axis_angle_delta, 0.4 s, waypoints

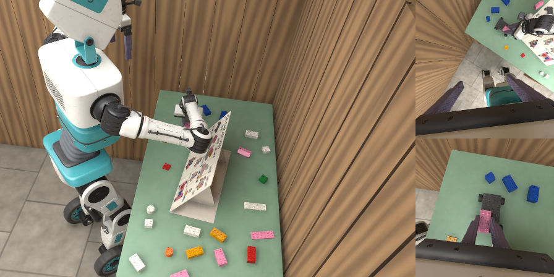R 509 -74 799, 26 30 -92, 75 -66 0, 30. L 272 138 1195, 0 0 -100, 0 -100 0, 128. Base. Camera -354 -1126 2182, 47 49 -74, 79 -60 11

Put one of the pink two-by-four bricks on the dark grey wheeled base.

right position: 0.0 -0.1 -1.5; rotation: -0.78 0.62 -0.09 0.2; gripper: 0.0
left position: 0.0 0.0 0.0
base: 0.0 0.0 0.0
